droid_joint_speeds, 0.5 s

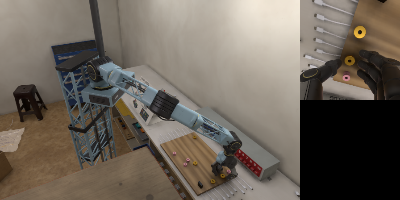R joints 27 92 49 62 -69 54 -124, 867 -47 52, -1 1 -100, -88 47 1, 40, tips 0 -33 176, 30 31 178, 0 30 178, -30 31 178. Torso joints 797. Base. Camera 758 -1016 1156, -30 79 -53, 94 34 -2

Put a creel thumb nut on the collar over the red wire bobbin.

[-0.01, 0.02, -0.01, -0.03, 0.00, -0.01, -0.01, 0.76, 0.000, 0.007, 0.001, 0.000, -0.006, 0.000, 0.000, -0.005, 0.000, 0.000, -0.005, 0.000, 0.000, 0.000, 0.000, 0.000]
